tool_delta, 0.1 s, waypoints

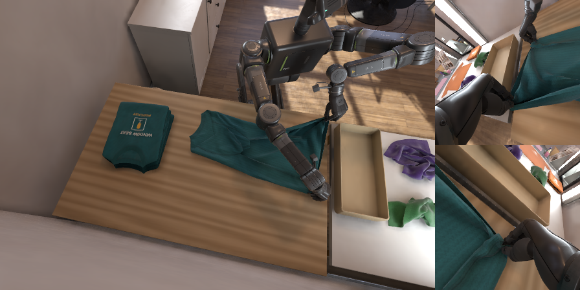R 435 1050 229, -14 99 3, 98 14 -17, 0, tips 14 40 124, 22 51 126, 3 49 127, -13 47 121, -27 49 109. L 520 941 552, 0 100 0, -38 0 93, 0, tips 16 -42 125, 22 -53 126, 2 -47 125, -13 -47 121, -27 -49 109. Base. Camera 1070, -1 92 40, 100 1 0

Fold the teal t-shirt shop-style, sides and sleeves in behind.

R500500500t506536480i497479490m502487493r500500500l500500500 L502499495500500504500t504463479i496524489m502507495r500500500l500500500 B500500500
